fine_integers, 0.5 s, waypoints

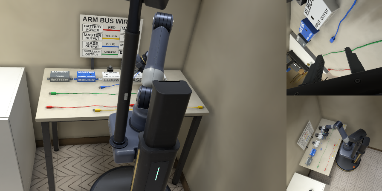R 489 18 134, 12 70 -71, -37 -63 -69, 46. Base. Camera -865 347 911, 78 -27 -56, -22 -96 15
48890,1786,13375,-23016,5010,364,4586,0,0,0

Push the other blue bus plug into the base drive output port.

50618,10465,9095,-20474,13184,7095,4586,-2,4,0
